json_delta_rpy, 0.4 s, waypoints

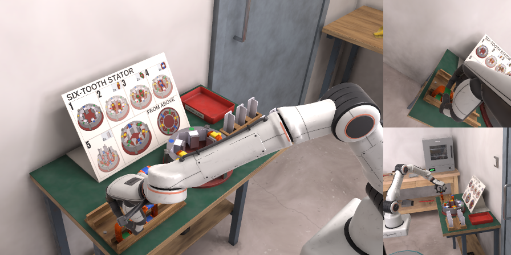R 531 527 59, 5 0 -100, 100 1 5, 4, tips 24 47 154, 26 83 156, 9 61 100, -14 57 90, -30 56 81. Base. Camera -103 924 961, 56 -56 -61, -68 -73 4

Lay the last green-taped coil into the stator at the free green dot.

{"arm": {"position": {"x": -0.2, "y": 0.2, "z": 37.0}, "rotation": {"roll": 0.3, "pitch": -0.2, "yaw": -0.3}, "grip": 0.00, "thumb": {"thumb_x": 1.3, "thumb_y": 13.3, "thumb_z": -5.6}, "index": {"index_x": 2.1, "index_y": -12.8, "index_z": -6.6}, "middle": {"middle_x": 0.1, "middle_y": 0.3, "middle_z": -7.5}, "ring": {"ring_x": -0.9, "ring_y": 1.0, "ring_z": -6.7}, "little": {"little_x": 0.3, "little_y": 1.8, "little_z": -5.5}}}
